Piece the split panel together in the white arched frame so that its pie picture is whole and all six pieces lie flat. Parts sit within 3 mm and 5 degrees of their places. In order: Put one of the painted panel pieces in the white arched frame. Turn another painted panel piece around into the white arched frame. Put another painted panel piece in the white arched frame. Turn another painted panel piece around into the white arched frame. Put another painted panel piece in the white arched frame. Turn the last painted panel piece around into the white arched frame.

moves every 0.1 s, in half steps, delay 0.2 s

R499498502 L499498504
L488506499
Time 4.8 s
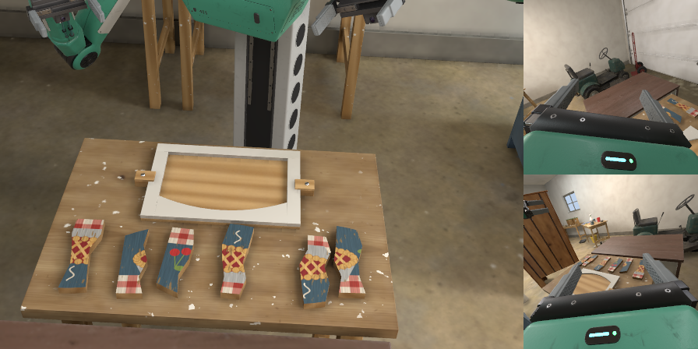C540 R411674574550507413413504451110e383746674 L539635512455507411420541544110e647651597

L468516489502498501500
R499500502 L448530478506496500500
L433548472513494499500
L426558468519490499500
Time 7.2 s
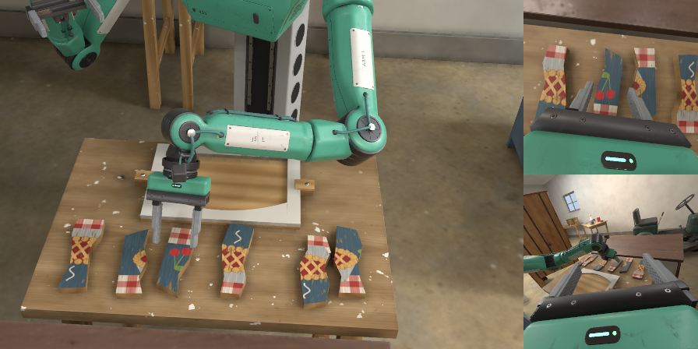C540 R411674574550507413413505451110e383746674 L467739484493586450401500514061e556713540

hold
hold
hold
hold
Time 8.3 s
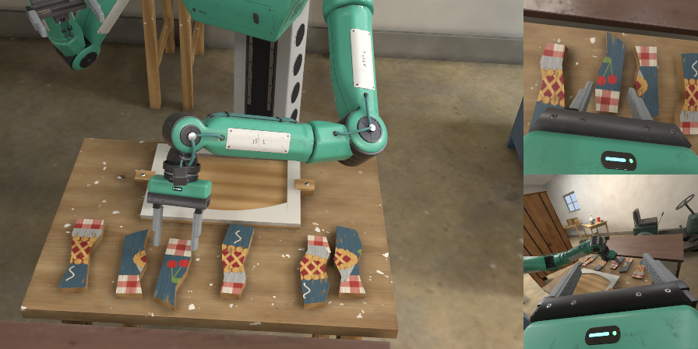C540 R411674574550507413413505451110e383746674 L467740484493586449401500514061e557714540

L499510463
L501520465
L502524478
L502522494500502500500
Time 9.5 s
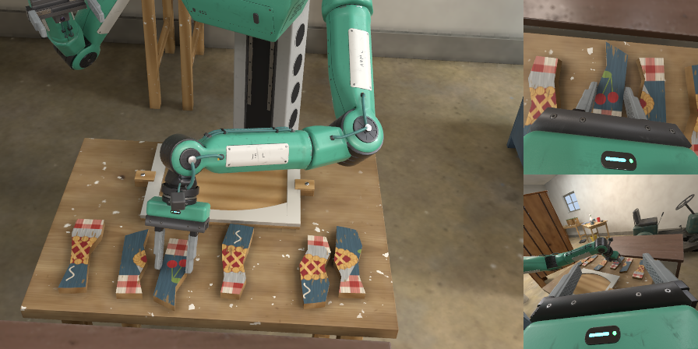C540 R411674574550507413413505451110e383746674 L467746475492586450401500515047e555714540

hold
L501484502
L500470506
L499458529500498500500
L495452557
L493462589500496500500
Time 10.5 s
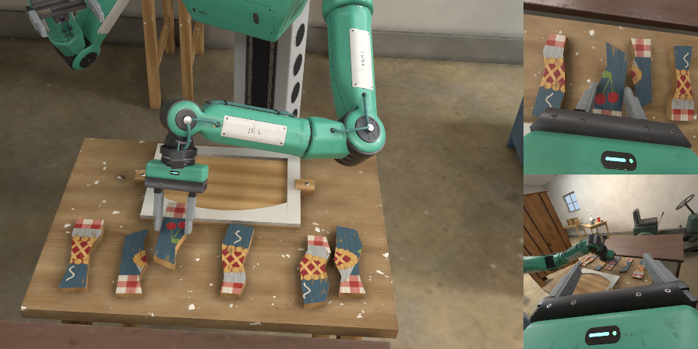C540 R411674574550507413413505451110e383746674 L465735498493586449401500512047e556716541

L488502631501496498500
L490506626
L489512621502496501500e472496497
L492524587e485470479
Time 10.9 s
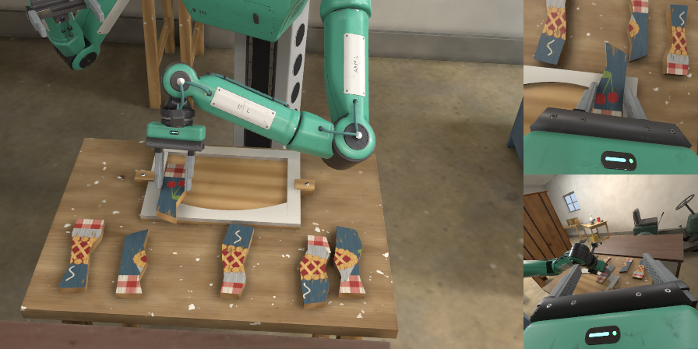C540 R411674574550507413413505451110e383746674 L463735523495586449400500510047e552722545

L497530551e496476484
L500522523e499492496
L502508509e501498498
L501500502500500500500
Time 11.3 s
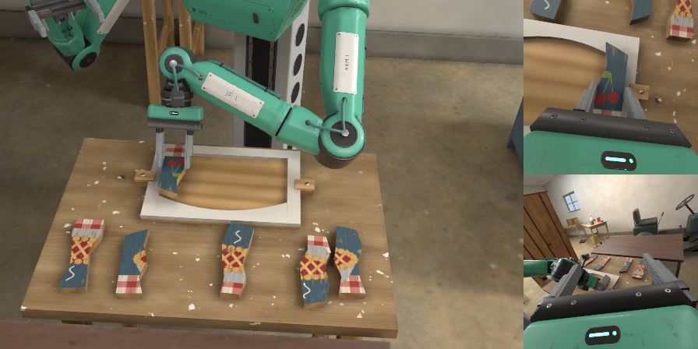C540 R411674574550507413413505451110e383746674 L461740542496586449400500508047e548719543

hold
hold
L502502501
L504508501e504488493
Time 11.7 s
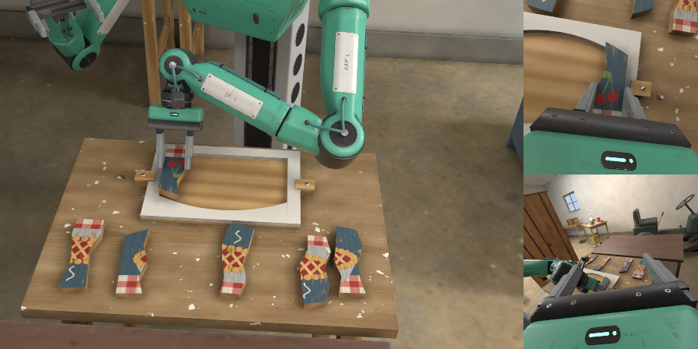C540 R411674574550507413413505451110e383747674 L461740543496586449400500508047e548719543

L503512503e505482489
L502512501e504486493
L502510501e503494497
hold
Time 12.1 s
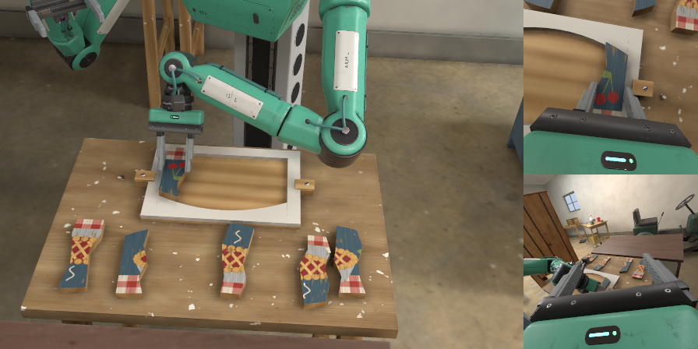C540 R411674574550507413413505451110e383746674 L461743543496586449400500508047e549717542

L501500502
L502500501500500500510
L502500501500500500508
hold
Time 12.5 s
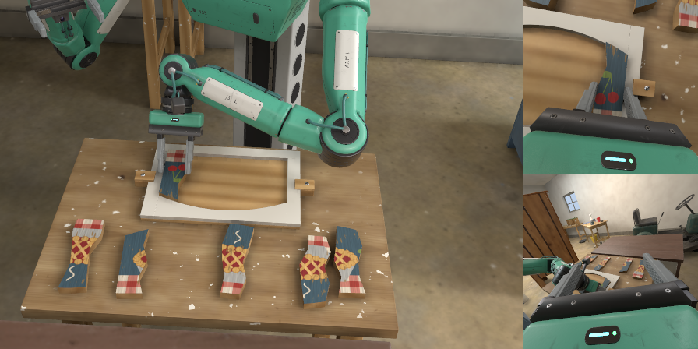C540 R411674574550507413413505451110e383746674 L461744543496586449400500508055e549717542

hold
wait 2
L501484502e497480489
L501472496e494458476
L495466472e498438467
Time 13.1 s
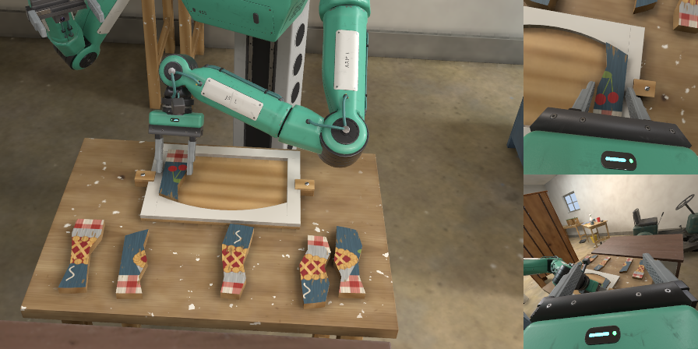C540 R411674574550507413413505451110e383746674 L461744543496586450400500508055e549715541

L490466442498500499504e502438468
L484476413e504454478
L478488393
L478492380499498502500
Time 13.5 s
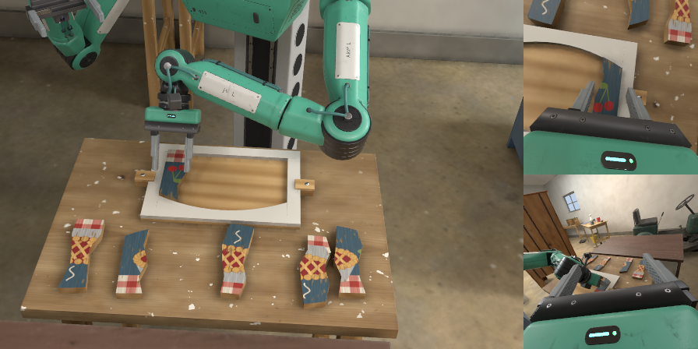C540 R411674574550507413413505451110e383747674 L459737534497586449400501508059e549703534

L478496380
L478498380498500501500
L477500382498500501503
L477504382
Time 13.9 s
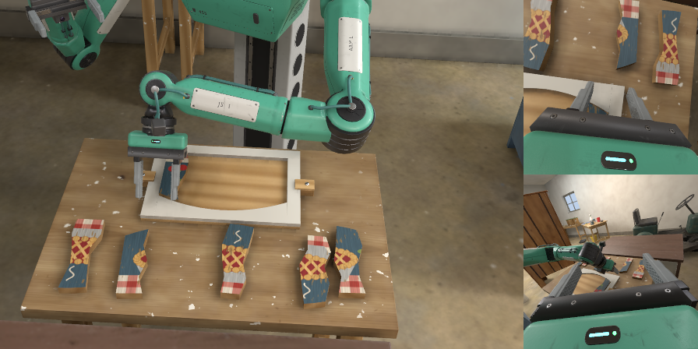C540 R411674574550507413413505451110e383746674 L454736507497586449400500507059e547697532

L478510393
L486518420
L490522452
L497514481
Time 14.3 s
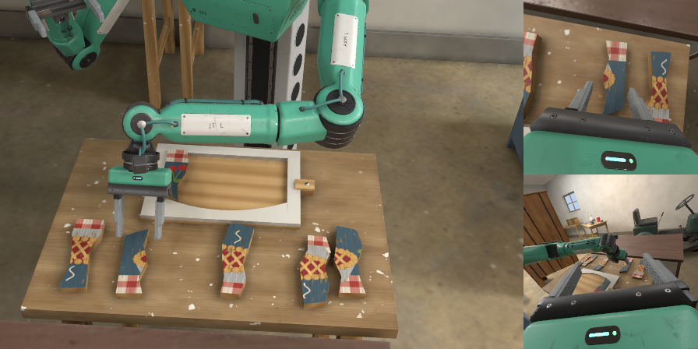C540 R411674574550507413413505451110e383746674 L448738483497586449400500506062e540695532

L501504498
hold
L502498501498500499500
hold
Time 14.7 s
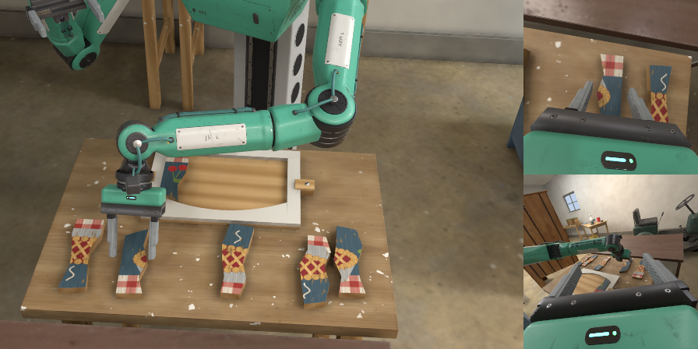C540 R411674574550507413413505451110e383746674 L447741478497585448400500506062e539695532

L499500502
L499510502
L501518502
L502520501498500501500
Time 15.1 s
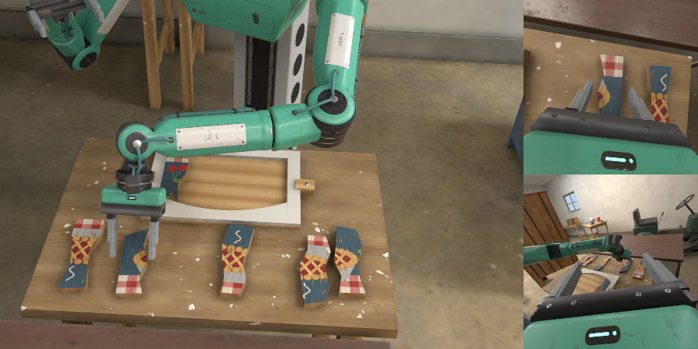C540 R411674574550507413413505451110e383746674 L447741478497585448400500506062e539696533

L502518501
L504510501500500500500
hold
hold
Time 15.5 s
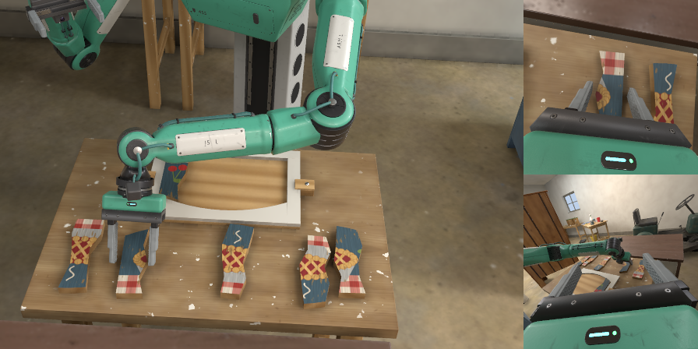C540 R411674574550507413413505451110e383746674 L447746478496585447400500506062e539698533

L501496502500500500475
hold
hold
hold
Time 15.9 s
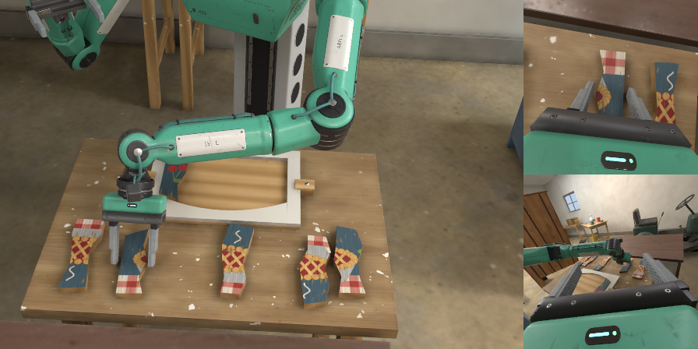C540 R411674574550507413413505451110e383746674 L447746478497585447400500507049e539697533

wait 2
L502486501
L503470503500498500500
L515462512500484500500
L533462525500466500500
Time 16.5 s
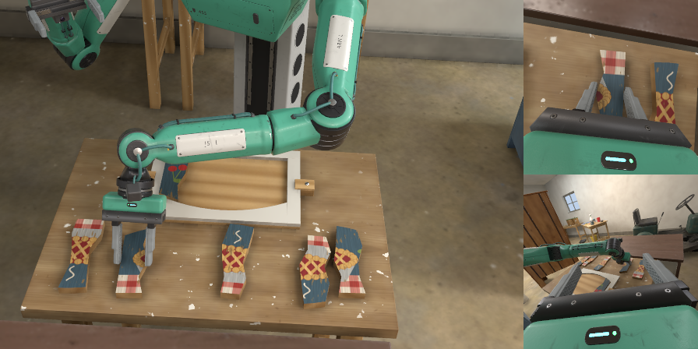C540 R411674574550507413413505451110e383746674 L447744478497585447400500506048e539696533

L558468540500442500500
L578476558500418500500
L584486567500408500500e497514505
L585490572500406500500e503488495
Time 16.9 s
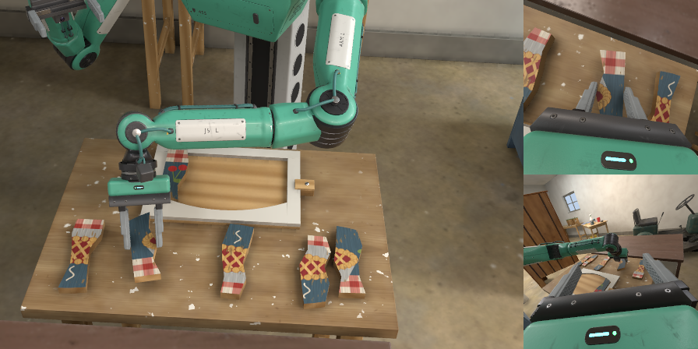C540 R411674574550507413413505451110e383746674 L457737485514585449404500473048e540697533

L583490571501406498500e514436479
L579492570501408498500e522396471
L581492571500406500500e527404476
L578494574502406501500e539428485
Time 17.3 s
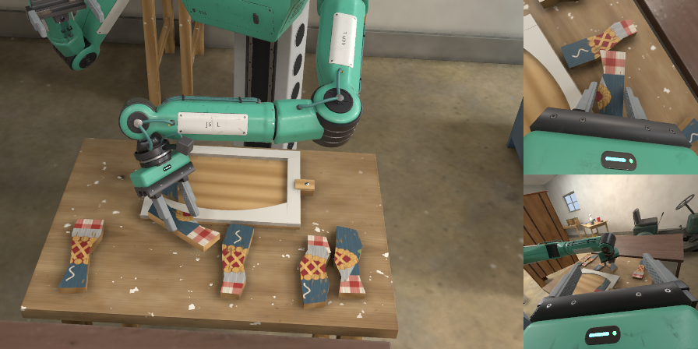C540 R411674574550507413413505451110e383746674 L475735500544585470445500417048e543685529

L575496576502406501500e550434490
L573498575502404501500e557432494
Re501500498 L569498574502402501500e568424499
Re500504494 L568498574501402502500e585442506
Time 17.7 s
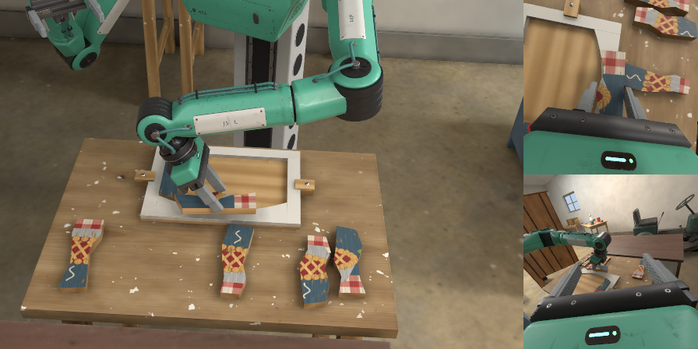C540 R411674574550507413413505451110e384746675 L492734516553585506512499401048e555669527

L564502573501404502500e607484518
L562504570502404501500e621506526
L560508563502408501500e621512534
L551510557502416501500e619518544
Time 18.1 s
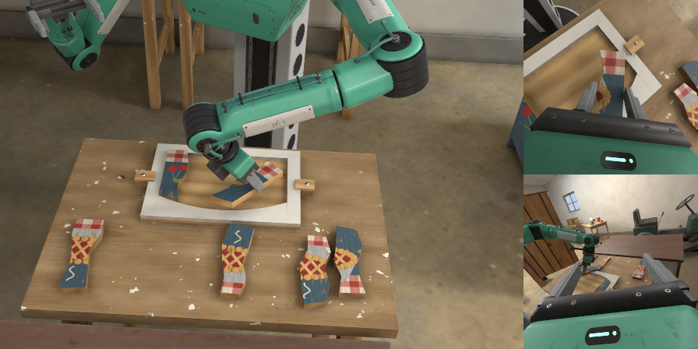C540 R411674574550507414413505450110e383747674 L506735532535585540576500435048e578663530

Re498500499 L537518541502440501500e587524537
L519524522500466500500
L508518510500486500500
hold
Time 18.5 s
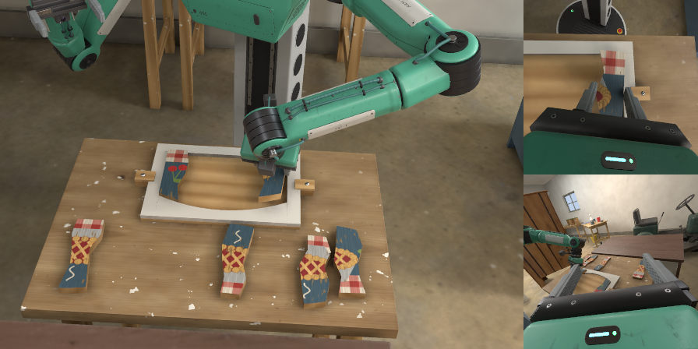C540 R412674574550507413413504451110e383746674 L516738542509584553599500483048e597666537

hold
hold
L499502504
L499506504
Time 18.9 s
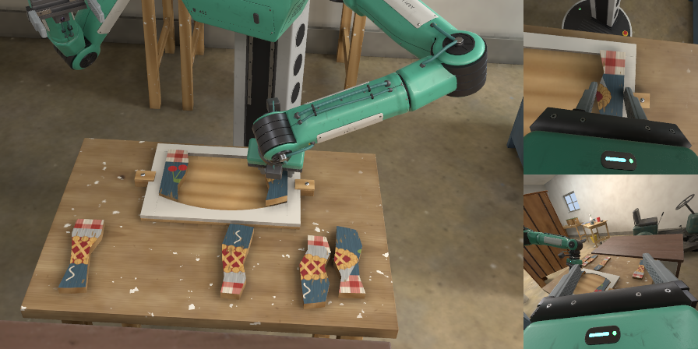C540 R411674574550507413413505451110e383746674 L516740542507584553599500486048e598667538

L499510504
L499512502
L501510502
L501504502
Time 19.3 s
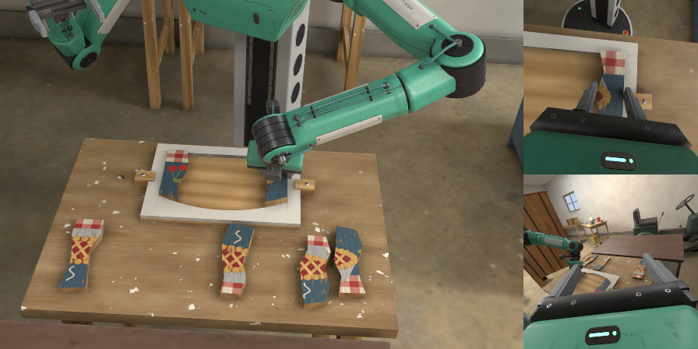C540 R411674574550507413413505451110e383746674 L516742543507584553599500486048e598667538

L501502502
L499500502500498500510
L500498500500498500508
hold
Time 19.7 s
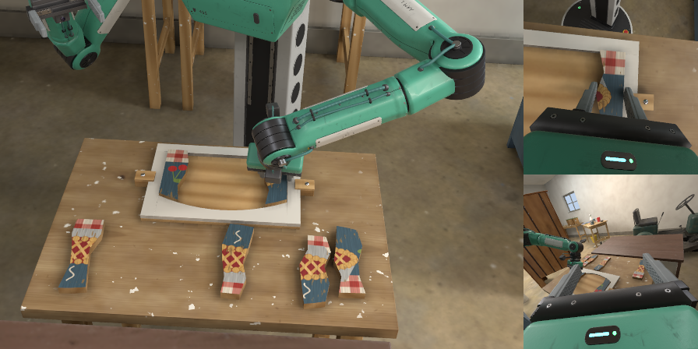C540 R411674574550507413413504451110e383746674 L516744543507584554599500487048e598668538

hold
hold
hold
hold
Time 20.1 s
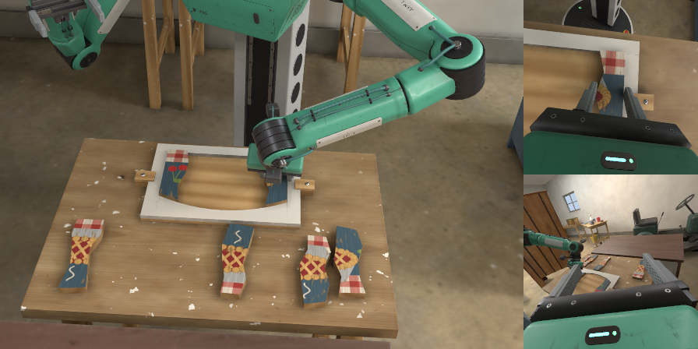C540 R411674574550507413413504451110e383746674 L516743543507584554599500487053e598668538

hold
hold
hold
L499500504
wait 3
L501486502
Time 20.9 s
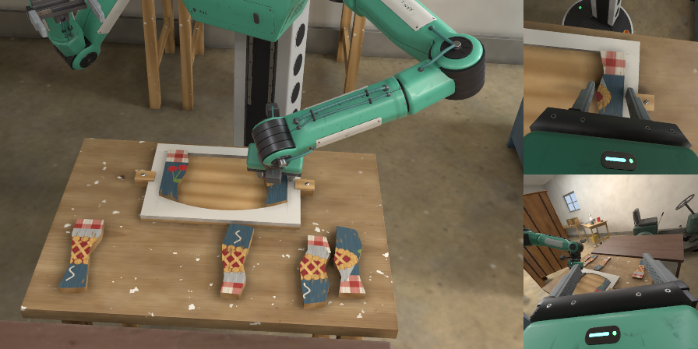C540 R411674574550507413413505451110e383746674 L516744543507584554599500487056e598668538

L502472499500504500500
L508466486500522500500
L514470471500546500500
L521478450500570500500e451482475
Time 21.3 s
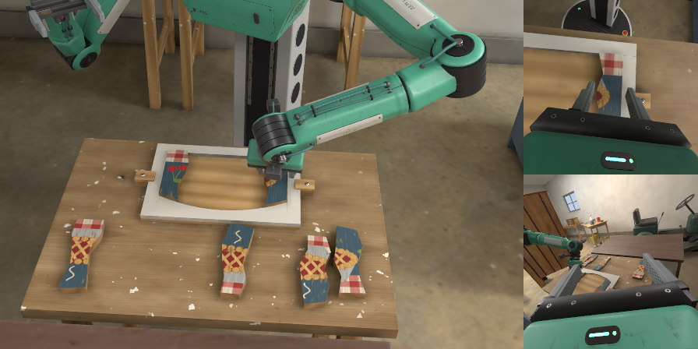C540 R411674574550507413413504451110e383746674 L517739541510584553598501480056e597667537

Re501500498 L527486435498590499503e443482475
L529490427498598499500e446486478
L529494427499598498504e457486483
L528496425499598498500e470488488
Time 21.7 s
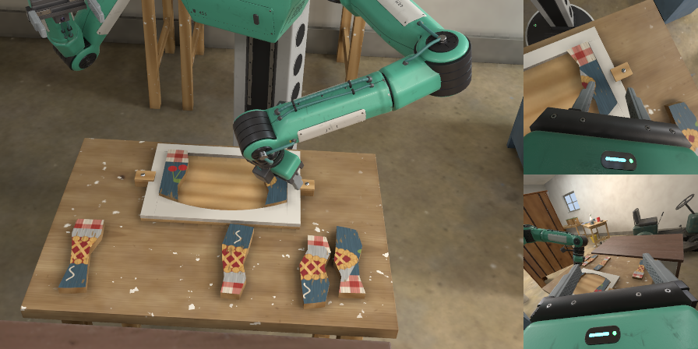C540 R411674574550507413413504451110e383746674 L522736528539585536567501426059e587663533

Re499502498 L525496422498600499500e485482496
L523500421500600500500e500482500
Re496502493 L519500420500598500500e515482506
L516500422498598499500e528484511
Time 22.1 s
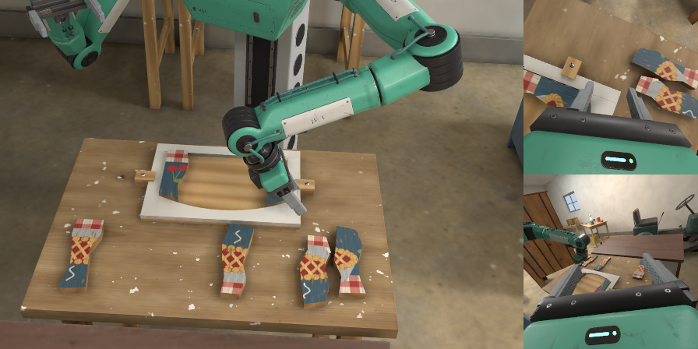C540 R411674574550507413413505451110e384746675 L527736512553585504507500400060e584660532

L516502422498600499500e544488520
Re499498498 L513502425499600502500e557486525
L511504428499598502500e566494532
L510506430500596500500e564498533
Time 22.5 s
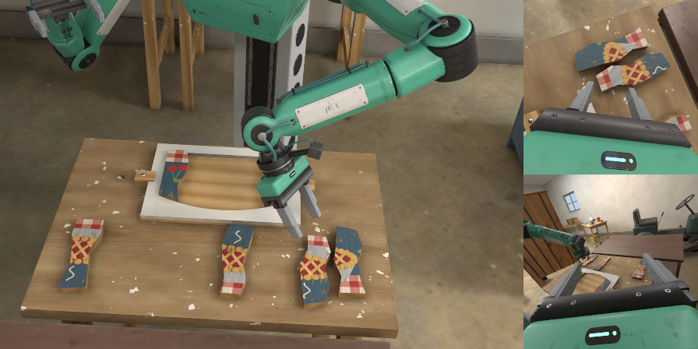C540 R411674574550507413413505451110e383747674 L531737493538585463430500429060e594656536

L508512438500590500500
L503518455499566502500
L503520474499540502500
L501512490498520501500
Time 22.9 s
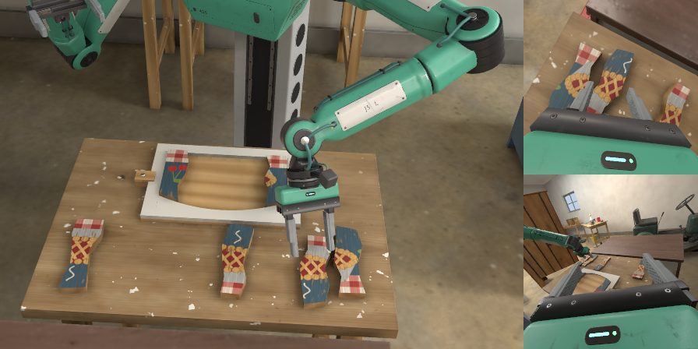C540 R411674574550507413413504451110e383746674 L532739479508585448401500485060e606657542

L500504500
hold
hold
L499506502502498501500
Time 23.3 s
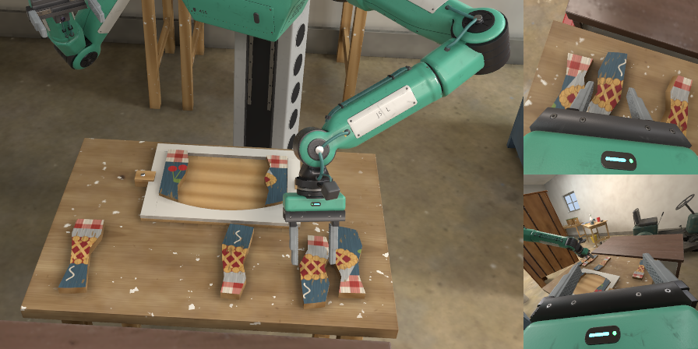C540 R411674574550507413413505451110e383746674 L532741477503585447400500494060e608658544

L501516502
L501518502
L499514502
L499506502
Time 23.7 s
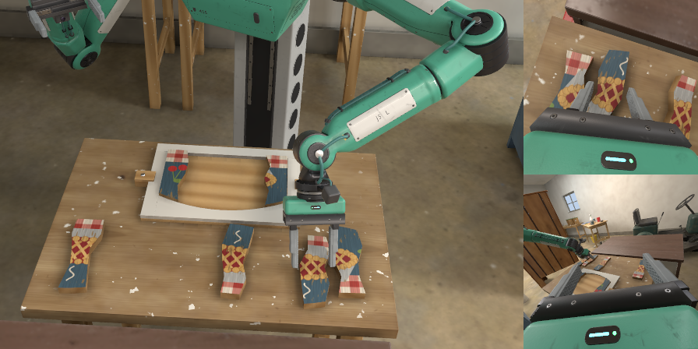C540 R411674574550507413413505451110e383746674 L532744477503585448400499493060e607659543

hold
hold
L499498502500500500478
hold
hold
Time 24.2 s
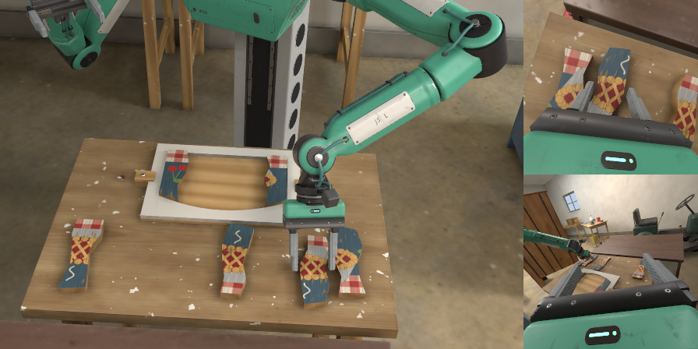C540 R411674574550507413413504451110e383746674 L532745477503585448400499493060e607659543

hold
hold
hold
L499484502
L498468506
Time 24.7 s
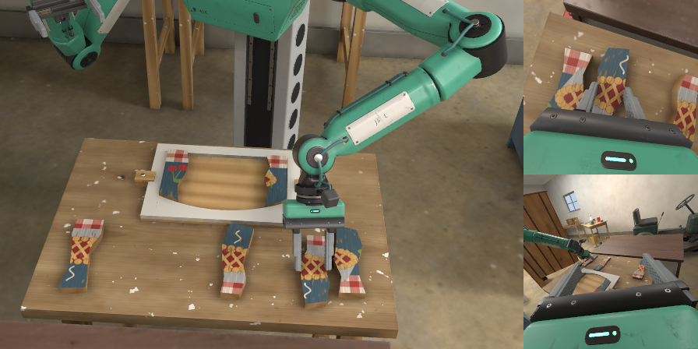C540 R411674574550507413413504451110e383746674 L532746477503585448400500493046e606659543

L489456526
L476452554e499480502
L462460581500498500500
L450474605
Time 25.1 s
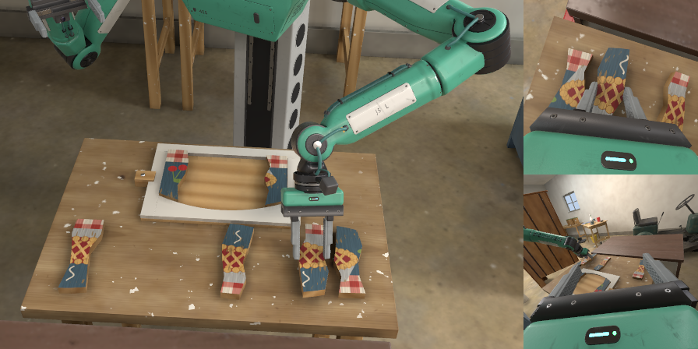C540 R411674574550507413413504451110e383746674 L530737483503585448400499493046e608656544

L445484614500498500500
L445488614e457494476
Re499502498 L445494616e447492467
L443498615500498500500
